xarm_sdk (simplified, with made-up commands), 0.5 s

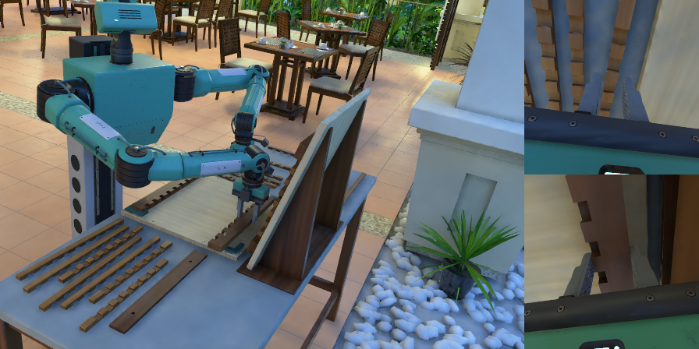R 607 109 65, 0 -1 -100, 96 27 -1, 45. L 330 362 53, 0 0 -100, 20 -98 0, 26. Base. Camera 1466 -944 863, -56 71 -43, 74 66 13
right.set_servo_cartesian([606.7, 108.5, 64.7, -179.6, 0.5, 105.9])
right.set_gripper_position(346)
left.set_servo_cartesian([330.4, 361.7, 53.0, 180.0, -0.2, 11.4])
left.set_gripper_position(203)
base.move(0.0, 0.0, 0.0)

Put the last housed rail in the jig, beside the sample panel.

right.set_servo_cartesian([593.2, 185.5, 43.6, -180.0, 0.4, 105.5])
right.set_gripper_position(261)
left.set_servo_cartesian([330.4, 361.4, 53.3, 180.0, -0.2, 11.4])
